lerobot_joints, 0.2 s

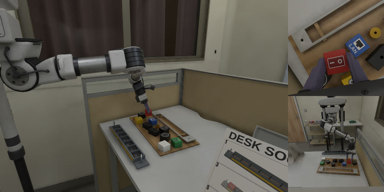R joints 18 97 -113 90 74 -70 -78, 820 184 89, 34 -15 -93, -41 -91 0, 41. Torso joints 672. Base. Camera 326 -648 480, 46 84 -29, 87 -49 -1
{"j1.pos": 18.3, "j2.pos": 96.9, "j3.pos": -113.1, "j4.pos": 90.1, "j5.pos": 74.1, "j6.pos": -69.6, "j7.pos": -78.4, "grip.pos": 37, "t1.pos": 671.7, "forward.pos": 0.0, "left.pos": 0.0, "turn_left.pos": 0.0}

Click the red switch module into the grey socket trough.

{"j1.pos": 18.0, "j2.pos": 97.5, "j3.pos": -113.2, "j4.pos": 94.2, "j5.pos": 74.7, "j6.pos": -74.1, "j7.pos": -66.4, "grip.pos": 28, "t1.pos": 674.9, "forward.pos": 0.1, "left.pos": 0.0, "turn_left.pos": 0.0}
